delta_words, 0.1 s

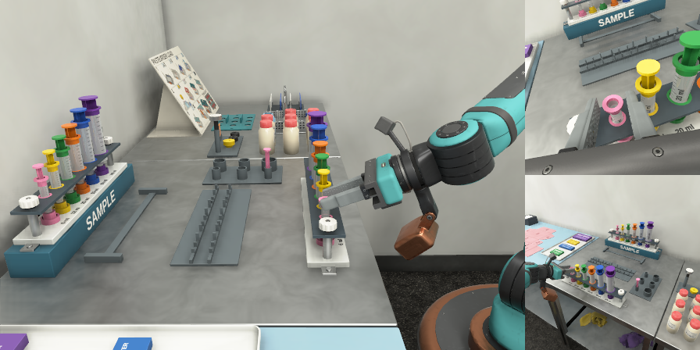R 104 330 728, -89 41 20, 22 0 98, 33. Camera 430, -1 36 93, 100 4 0

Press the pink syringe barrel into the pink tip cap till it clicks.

R right 0 tipaway 0 open 5
